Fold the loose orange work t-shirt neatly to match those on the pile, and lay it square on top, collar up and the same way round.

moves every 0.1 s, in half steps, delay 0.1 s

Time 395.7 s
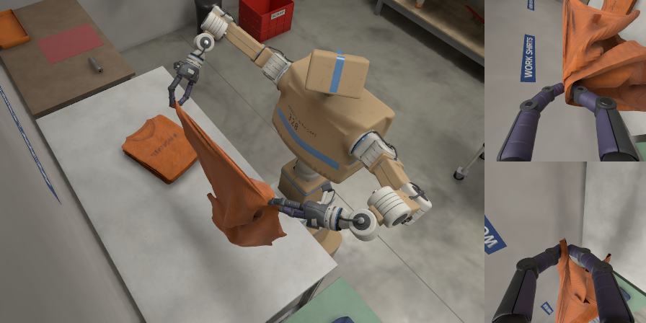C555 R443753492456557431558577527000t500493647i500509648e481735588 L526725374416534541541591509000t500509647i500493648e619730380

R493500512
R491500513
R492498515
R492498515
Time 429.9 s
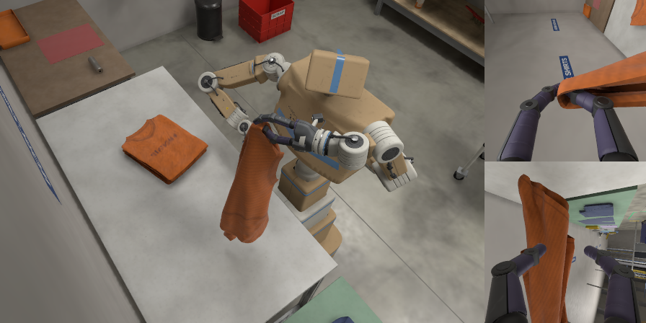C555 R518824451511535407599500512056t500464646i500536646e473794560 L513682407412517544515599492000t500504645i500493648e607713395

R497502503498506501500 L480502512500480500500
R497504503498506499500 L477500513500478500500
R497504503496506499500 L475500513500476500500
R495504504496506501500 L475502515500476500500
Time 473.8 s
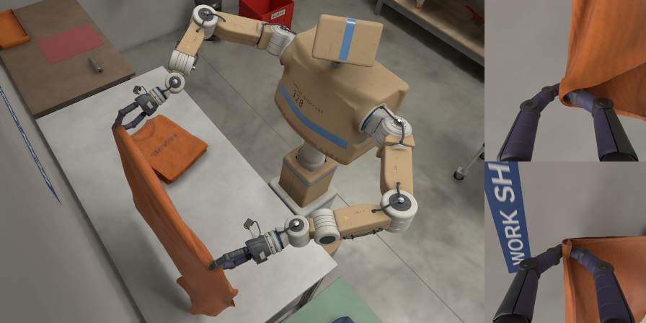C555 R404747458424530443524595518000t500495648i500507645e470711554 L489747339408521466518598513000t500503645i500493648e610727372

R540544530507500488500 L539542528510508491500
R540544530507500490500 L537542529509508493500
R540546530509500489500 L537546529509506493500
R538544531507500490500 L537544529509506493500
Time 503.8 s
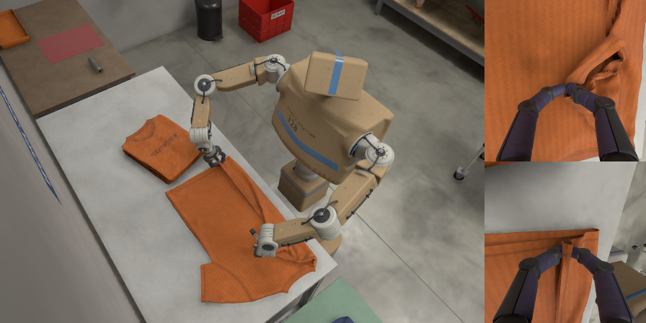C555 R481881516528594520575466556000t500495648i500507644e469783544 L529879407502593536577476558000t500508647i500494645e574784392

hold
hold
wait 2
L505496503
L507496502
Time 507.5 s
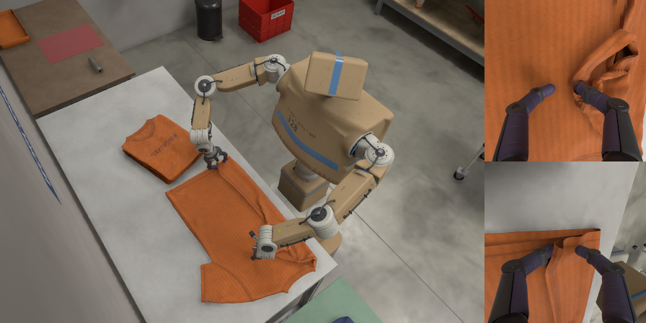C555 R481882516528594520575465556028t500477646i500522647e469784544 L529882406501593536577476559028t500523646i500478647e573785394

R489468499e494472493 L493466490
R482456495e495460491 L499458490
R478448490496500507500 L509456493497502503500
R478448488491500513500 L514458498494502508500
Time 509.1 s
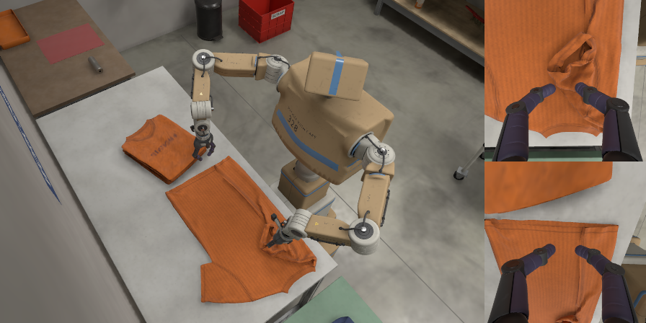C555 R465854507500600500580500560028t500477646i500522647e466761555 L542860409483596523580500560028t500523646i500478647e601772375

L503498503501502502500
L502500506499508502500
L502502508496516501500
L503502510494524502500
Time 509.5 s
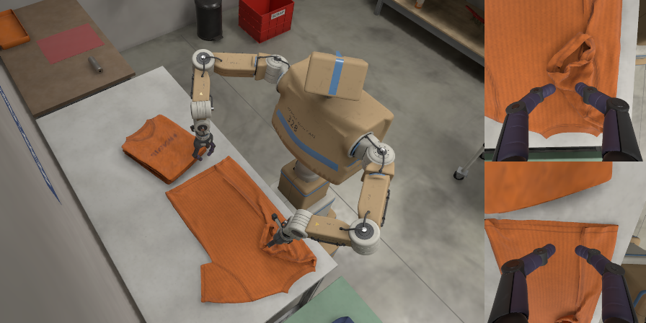C555 R465854507500600500580500560028t500477646i500522647e466761555 L542861409484596523583501555028t500523646i500478647e600773375

L504504513495532504500
R502498501 L505506517495536504500
L504506515493534504500
L504504515493534504500
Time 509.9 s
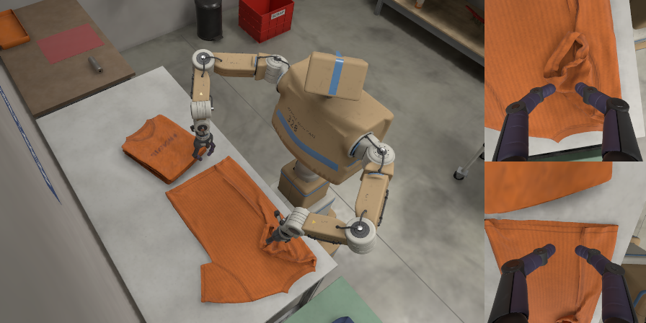C555 R465854507500600500580500560028t500477646i500522647e466761555 L543863412487597522594505533028t500523646i500478647e597773376

L504504515493536504500
L504506515492536502500e474492512
L504506513492534502500
L502504514493536504500
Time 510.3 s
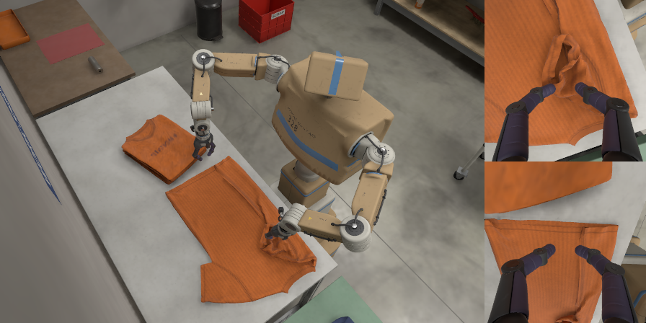C555 R465854507500600500580500560028t500477646i500522647e466761555 L543864415490598520599508508028t500523646i500478647e593772378

L504506513493536504500
L504504513493534504500
L503504512495534504500
L503504512495536504500
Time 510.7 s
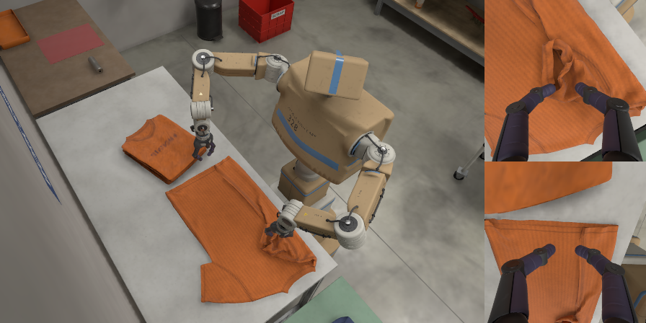C555 R465854507500600500580500560028t500477646i500522647e466761555 L544866417492598518598511485028t500523646i500478647e589772379

L503506512493536504500
L503506512493534504500
L503506510493534504500
L502504508493536504500e482492509
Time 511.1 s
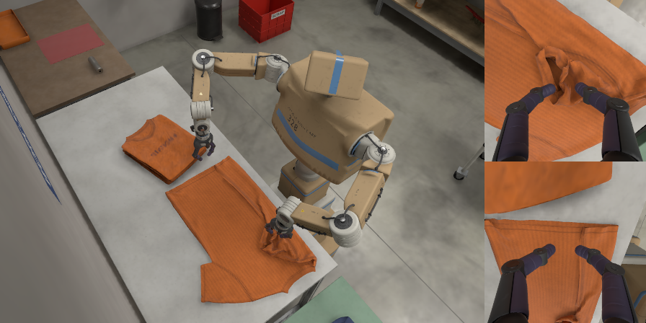C555 R465854507500600500580500560028t500477646i500522647e466761555 L544868420494599514589512456028t500523646i500478647e586772381

L504504507493536504500
L505506509493534504500
L502504508493534504500
L504506505492536502500
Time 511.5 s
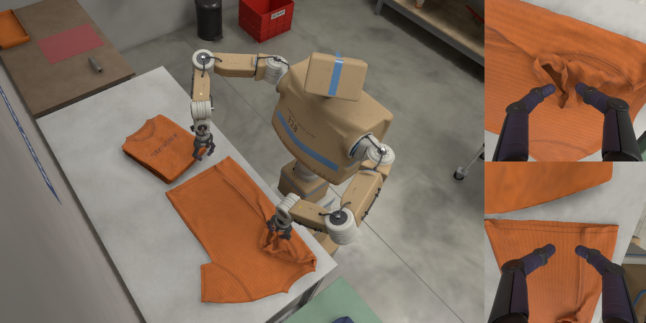C555 R465854507500600500580500560028t500477646i500522647e466761555 L544869421494599511574511434028t500523646i500478647e583771383

L503508503495534504500
L502516506495526504500
L502526506496516501500
L502534506
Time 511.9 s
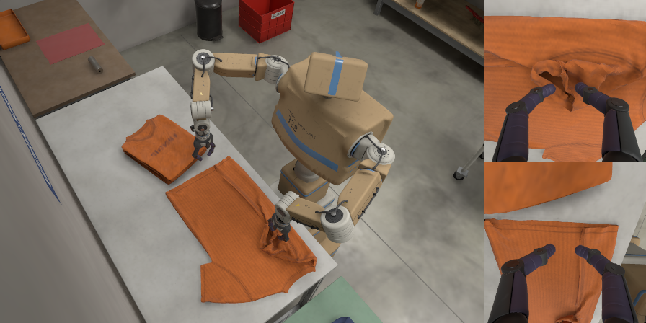C555 R465854507500600500580500560028t500477646i500522647e466762555 L544872422495599508561510421028t500523646i500478647e580773385

L502538506
L503532503
L502524501501500502500
L502510501
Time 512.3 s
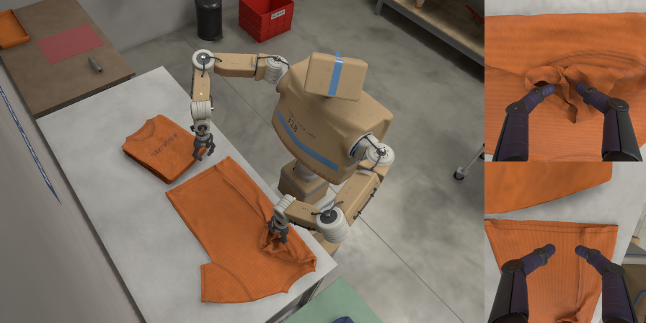C555 R465854507500600500580500560028t500477646i500522647e466762555 L544880423495600508559510420028t500523646i500478647e579778387

hold
L502498501
hold
hold
hold
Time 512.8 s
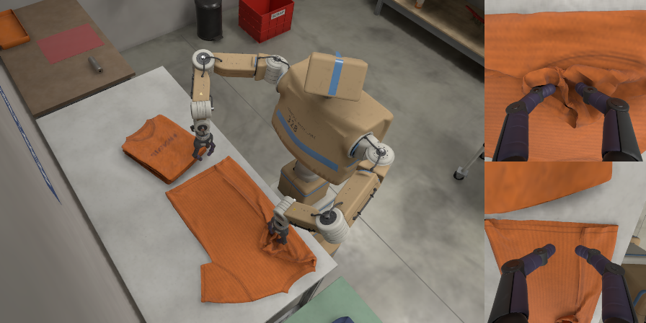C555 R465854507500600500580500560028t500477646i500522647e466762555 L544881423494599508559510420028t500523646i500478647e579779387

hold
L502498499
hold
L502498499
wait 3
L493496491e495492504
L487496485
L490498486
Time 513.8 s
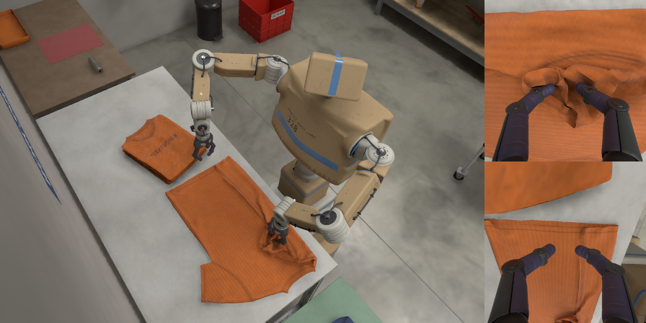C555 R465854507500600500580500560028t500477646i500522647e466761555 L542881421494599508559510420028t500523646i500478647e579777387

hold
hold
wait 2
Lt500495500i500505500
hold
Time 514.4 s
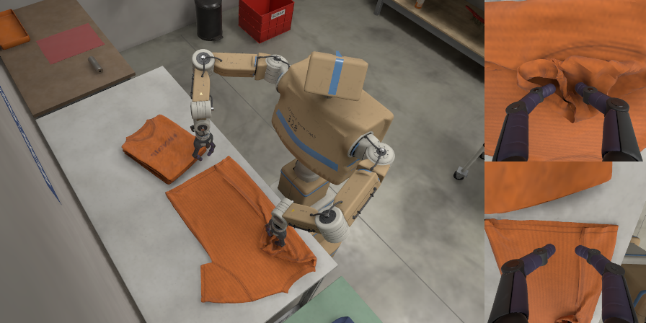C555 R465854507500600500580500560028t500477646i500522647e466761555 L542881420494599508559510420028t500522646i500478647e579778387

Lt500495500i500505500
Lt500495500i500505500
Lt500495500i500505500
Lt500495500i500505500
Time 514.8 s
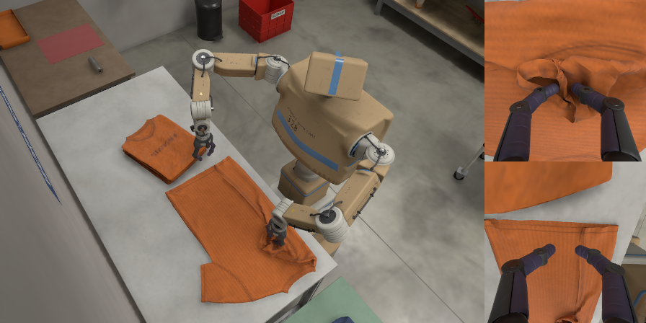C555 R465854507500600500580500560028t500477646i500522647e466761555 L542881420494599508559510420014t500515646i500484647e579778387

Lt500495500i500505500
Lt500495500i500505500
Lt500495500i500506500
Lt500495500i500506500
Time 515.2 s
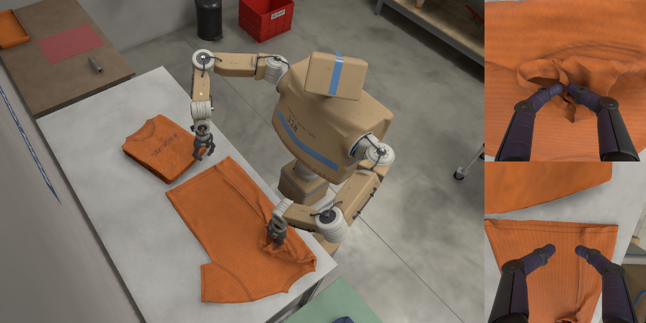C555 R465854507500600500580500560028t500477646i500522647e466761555 L542881420494599508559510420001t500508646i500491647e579778387

Lt500495500i500506500
Lt500494499i500507499
Lt500493499i500509499
Lt500488494i500518491
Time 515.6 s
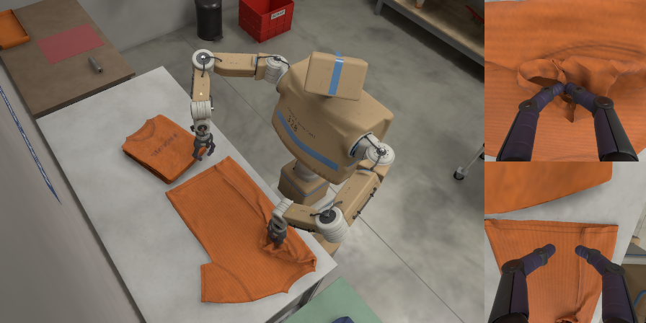C555 R465854507500600500580500560028t500477646i500522647e466761555 L542881420494599508559510420000t500507648i500491649e579778387

Lt500475486i500536477
Lt500466476i500548460
Lt500467476i500547460
hold
Lt500468477
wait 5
L502490501
L502484499
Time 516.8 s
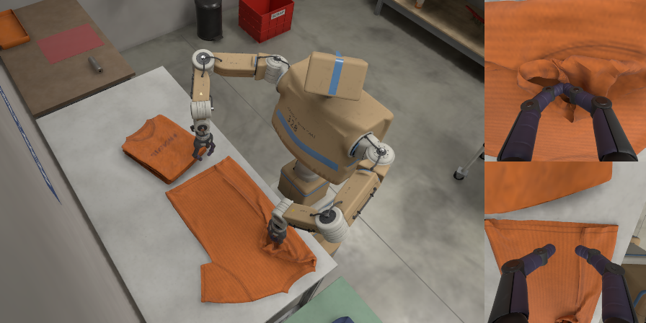C555 R465854507500600500580500560028t500477646i500522647e466761555 L542881420494599508559510420000t500503646i500494648e579777387

L499476498
L499470498
L497464497
L496466495
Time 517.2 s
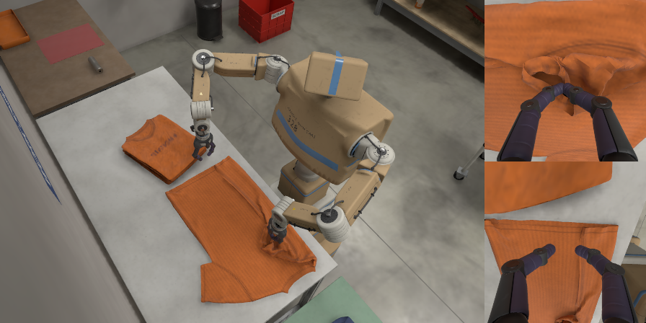C555 R465854507500600500580500560028t500477646i500522647e466761555 L541876420494599508559510420000t500503646i500494648e579774386

L494470493t500502500i500502498
L490472493
L486474487t500501500i500503498
L483476484t500478488i500533479
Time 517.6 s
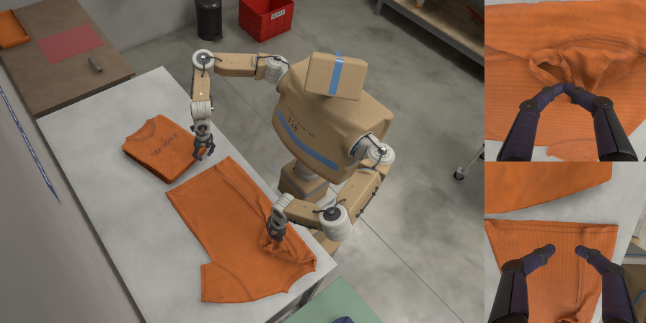C555 R465854507500600500580500560028t500477646i500522647e466761555 L538869418494599508559510420000t500506646i500492648e579770385

L483480484t500478487i500534479
L481482483t500488494i500520490
L485486485t500495497i500511495
L491490490t500500499i500505498
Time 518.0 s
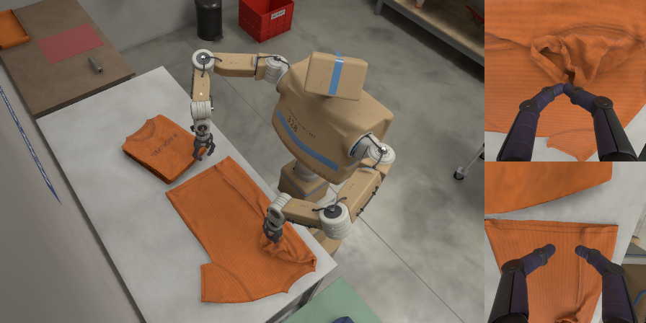C555 R465854507500600500580500560028t500477646i500522647e466761555 L535866414494599508559510420000t500504646i500493647e579768386

L496494495t500500499
Lt500498498i500505497
hold
L502498501
Lt500498499
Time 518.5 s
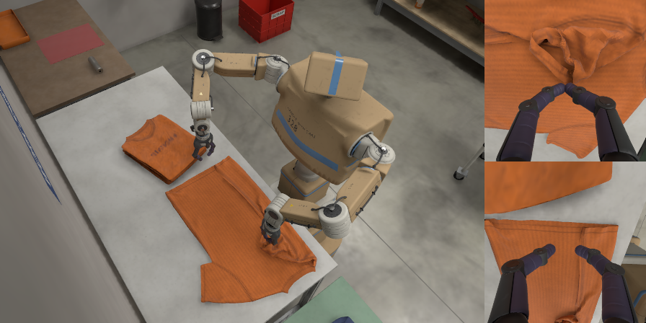C555 R465854507500600500580500560028t500477646i500522647e466761555 L533866413494599508559510420000t500507645i500493647e579767386

hold
Li500504498
L507500502498500499500t500503500i500499499
L512502507t500512500i500489500
L517506510495500497500t500518500i500483500
L520510511493500496500i500484501
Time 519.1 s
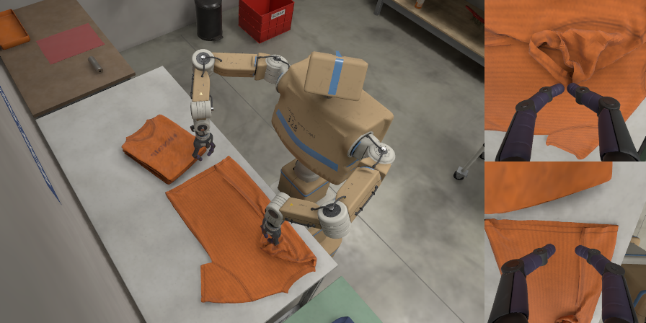C555 R465854507500600500580500560028t500477646i500522647e466761555 L535866414496600506559508420016t500517645i500485646e578768387

L520516511492500494500t500507500i500491500e482506516
L518518512492498494500i500497500e478506519
L515520510493498496500t500499501
L512522507495500497500
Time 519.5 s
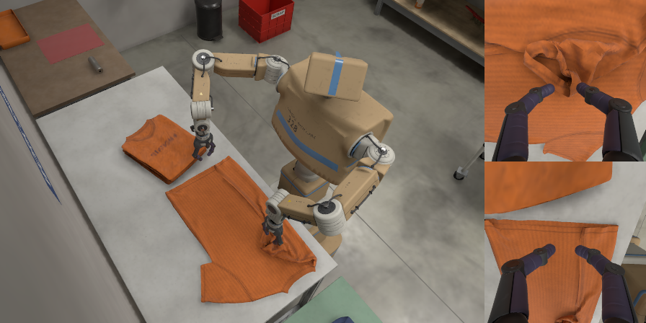C555 R465854507500600500580500560028t500477646i500522647e466761555 L539871417500600501560501420031t500524646i500477647e574769390

L509524504
L509524504i500501500
L507524504
L505524503t500499500
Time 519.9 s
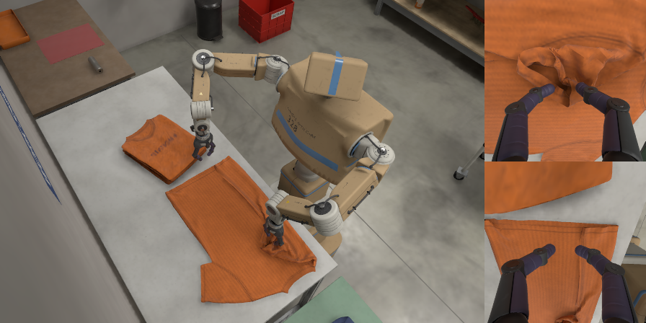C555 R465854507500600500580500560028t500477646i500522647e466761555 L540876417500600500560500420030t500523646i500477647e573773391

L505526503i500501500
L504524501
L504520501
L502512501
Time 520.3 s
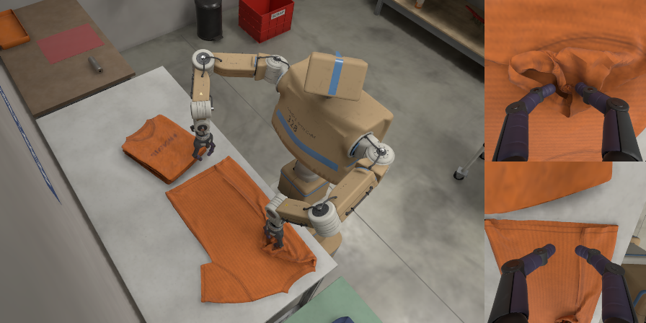C555 R465854507500600500580500560028t500477646i500522647e466761555 L540882418500600500560500420028t500523646i500478647e573777392

L502506501
hold
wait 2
Lt500495500i500505500
hold
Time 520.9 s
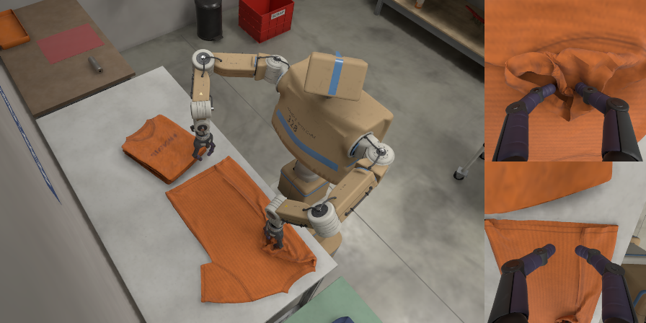C555 R465854507500600500580500560028t500477646i500522647e466761555 L540883418500600500560500420027t500522646i500478647e573778392

Lt500495500i500505500
Lt500495500i500505500
Lt500495500i500505500
Lt500495500i500505500
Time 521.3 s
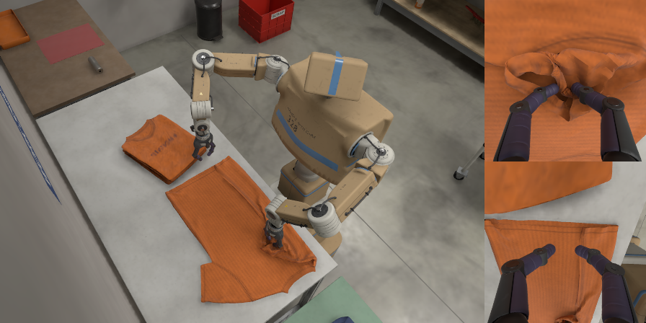C555 R465854507500600500580500560028t500477646i500522647e466761555 L540883418500600500560500420013t500514646i500485647e573778392

Lt500495500i500505500
Lt500495500i500505500
Lt500494500i500506500
Lt500494500i500506500
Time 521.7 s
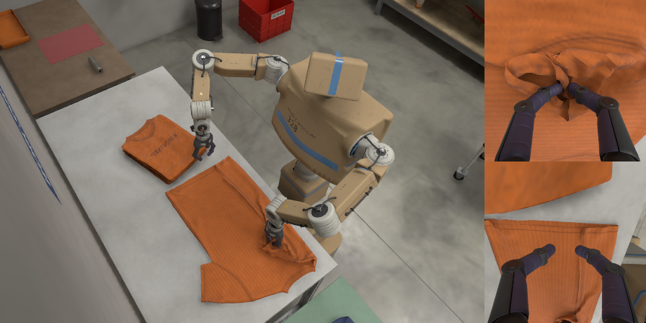C555 R465854507500600500580500560028t500477646i500522647e466761555 L540883418500600500560500420003t500510646i500490647e573778392

Lt500494499i500506499
Lt500492499i500508499
Lt500491496i500512495
Lt500478488i500531482
Lt500467478i500546466
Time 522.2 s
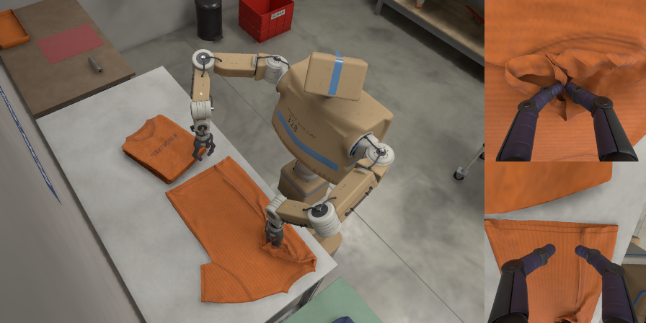C555 R465854507500600500580500560028t500477646i500522647e466761555 L540883418500600500560500420000t500507647i500491648e573778392

Lt500464474i500549460
Li500548461
Lt500464475
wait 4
L502490499
L502482499
L499474498
L497468497
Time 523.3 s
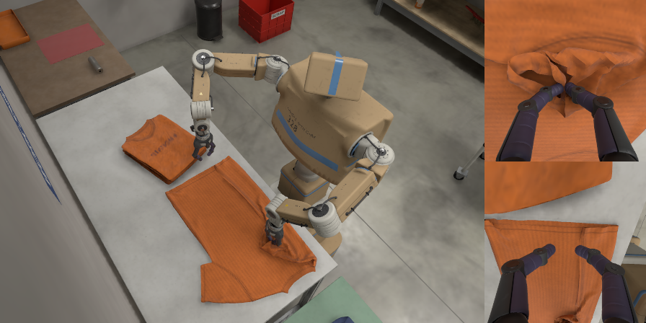C555 R465854507500600500580500560028t500477646i500522647e466761555 L540879417500600500560500420000t500507647i500491648e573776391

L491466492
L487468491
L482474487
L477484486
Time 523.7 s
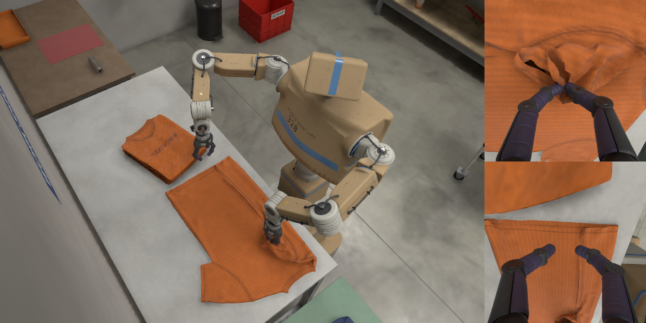C555 R465854507500600500580500560028t500477646i500522647e466761555 L537874415500600500560500420000t500507647i500491648e573772391

L475488484
L473490485e484492515
L472494483e482492518
L472496483e484498517
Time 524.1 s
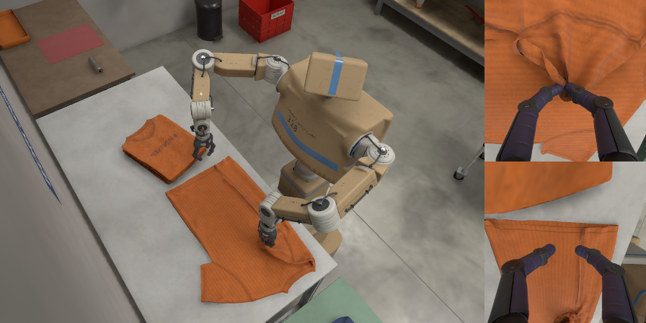C555 R465854507500600500580500560028t500477646i500522647e466761555 L531872412500600500560500420000t500507647i500491648e571770393

L480496487
L487496491
L495496495
L499498498
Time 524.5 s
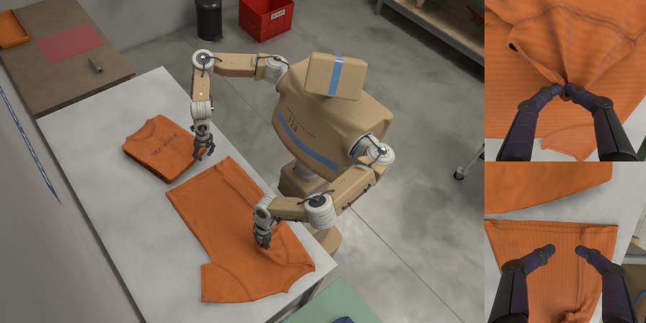C555 R465854507500600500580500560028t500477646i500522647e466761555 L527872410500600500560500420000t500507647i500491648e569770395

hold
hold
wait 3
L509488502
L516476504501500498500
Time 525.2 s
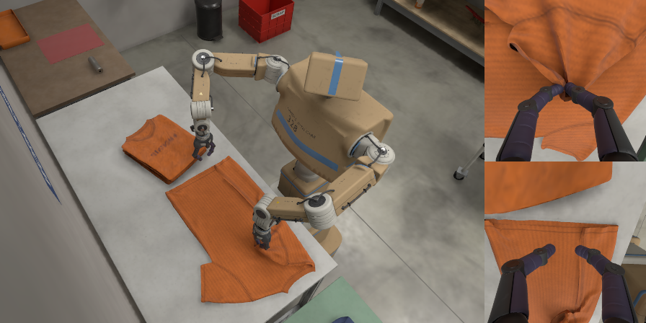C555 R465854507500600500580500560028t500477646i500522647e466761555 L527872410500600500560500420000t500507647i500491648e569770395

L523466506505500495500
L530458510506500492500
L535456513506500492500
L539456512506500492500
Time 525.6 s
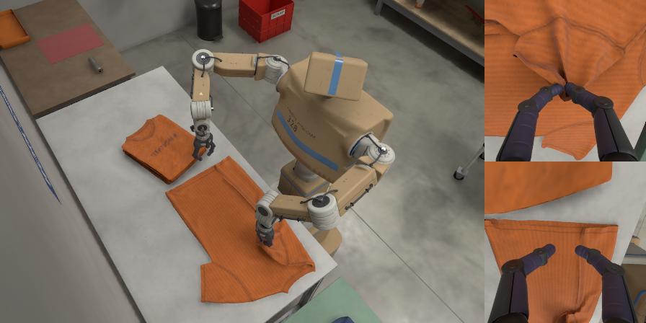C555 R465854507500600500580500560028t500477646i500522647e466761555 L532865411504600503560500420000t500507647i500491648e572765392

L539460514506500492500
L540462516506500490500
L542464515507500490500
L544466517507500490500
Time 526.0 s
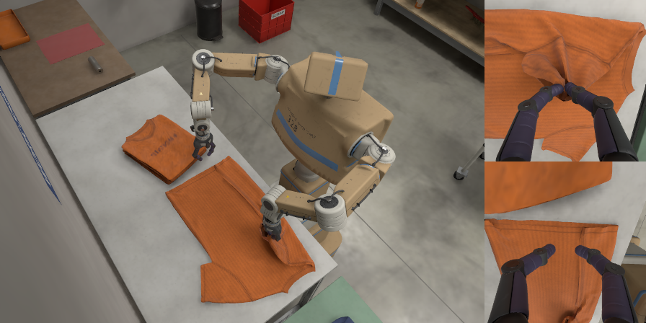C555 R465854507500600500580500560028t500477646i500522647e466761555 L540857415509599507560500420000t500507647i500491648e576760389

L544468517507500490500
L545470518506500492500
L545472518506500492500
L545474520507500490500e512486492
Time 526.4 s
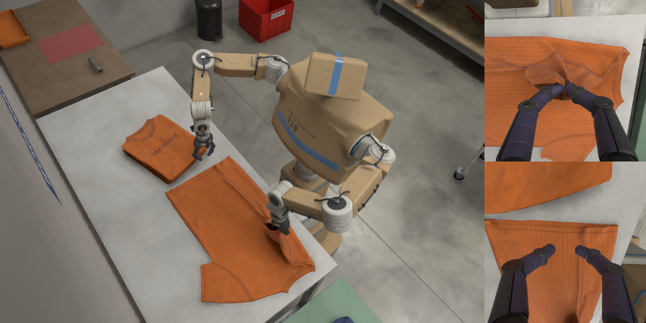C555 R465854507500600500580500560028t500477646i500522647e466761555 L550850419516598512560500420000t500507647i500491648e580758386

L547476520507500490500e514484492
L550480521507500490500e513482494
L550484521506500490500e511482495
L550490523506500492500e510490497
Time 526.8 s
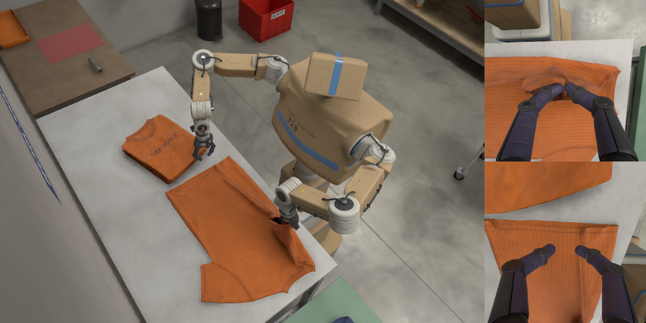C555 R465854507500600500580500560028t500477646i500522647e466761555 L558846423522596516560500420000t500507647i500491648e583754384

L553496525506500492500
L552500523507500494500
L550506523507500494500
L548510522504500493500
